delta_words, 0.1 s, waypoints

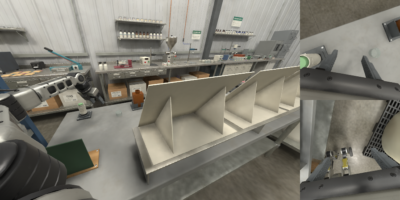R 430 141 33, 0 100 0, 80 0 -61, 110. L -356 331 599, 14 90 42, 97 -4 -24, 66. Base. Camera 446, 0 47 88, 100 0 0

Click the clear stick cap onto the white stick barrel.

R near 1 cw 1 L right 69 down 27 away 3 tipnear 3 ccw 11 tipleft 1 B500500500
